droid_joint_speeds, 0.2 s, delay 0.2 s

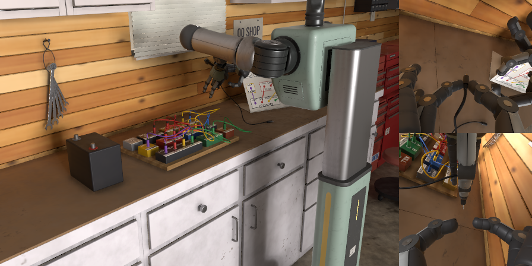R joints 99 56 -121 80 -10 46 117, 674 -232 212, 27 84 -47, 77 10 63, 20, tips 0 -20 128, 23 102 129, 0 18 130, -23 98 133. L joints 99 6 -104 83 -42 -14 -107, 666 -167 211, 50 -47 -73, -17 -88 45, 5, tips 0 13 144, 23 -78 145, 0 -10 146, -23 -77 145. Torso joints 832. Base. Camera -688 1305 658, 67 -66 -33, -71 -71 -2

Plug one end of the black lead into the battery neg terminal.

[-0.17, 0.80, 0.33, 0.74, -0.38, -1.10, -1.59, 0.84, 0.000, 0.000, 0.000, 0.000, 0.000, 0.000, 0.000, 0.000, 0.000, 0.000, 0.000, 0.000, -0.04, -0.08, 0.00, 0.02, -0.01, -0.09, 0.06, 1.00, 0.000, 0.000, 0.000, 0.000, 0.000, 0.000, 0.000, 0.000, 0.000, 0.000, 0.000, 0.000, 0.004, 0.000, 0.000, 0.00]
